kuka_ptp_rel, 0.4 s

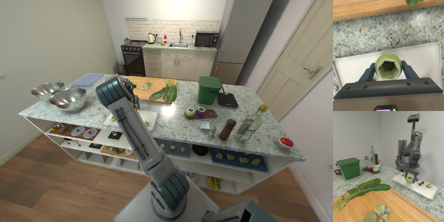R joints -1 44 -28 79 15 53 31, 653 -204 66, 8 -15 -98, -85 -52 1, 73. Torso joints 529. Base. Head -45 42. Camera -17 92 638, 53 -52 -67, -70 -71 0

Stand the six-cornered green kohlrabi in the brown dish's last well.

PTP_REL {A1 3.90, A2 -6.18, A3 -3.61, A4 7.89, A5 0.66, A6 -1.56, A7 -5.21}
GRIP(65.0)
